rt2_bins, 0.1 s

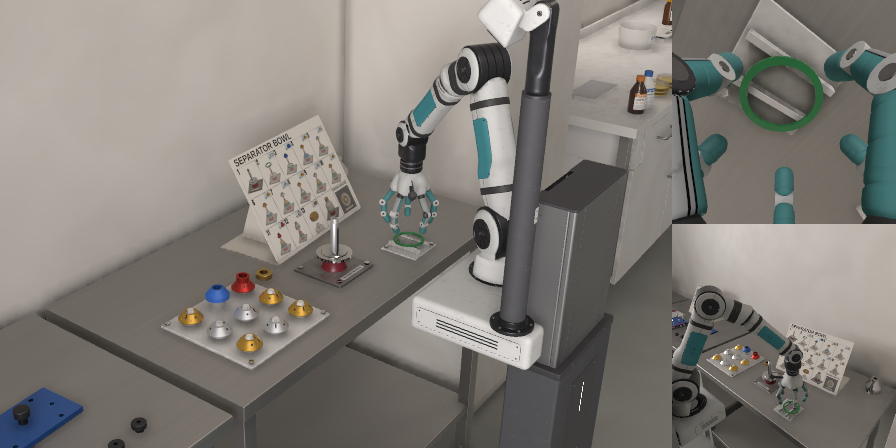R 452 -232 945, 0 0 -100, 95 -32 0, 99, tips 0 -58 146, 55 -18 147, 34 46 146, -34 46 146, -55 -18 146. Base. Camera -699 1648 2007, 54 -72 -44, -80 -60 1

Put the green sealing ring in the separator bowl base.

0 128 128 127 129 128 128 94 128 128 128 128 128 128 128 128 128 128 128 128 128 128 128 128 128 128
